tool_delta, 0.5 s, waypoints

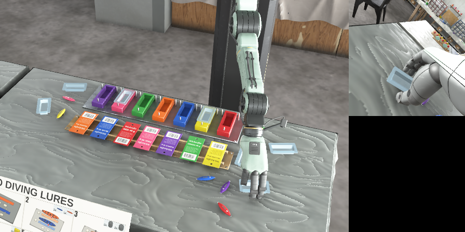R 281 1092 1029, -1 100 -3, -7 -3 -100, 60, tips 19 16 149, 31 95 150, 9 96 150, -13 49 79. Base. Camera 1113, 1 62 78, 100 -2 0

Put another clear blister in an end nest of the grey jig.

R500500500500501500489t500505500i500494500m500494500r500500499
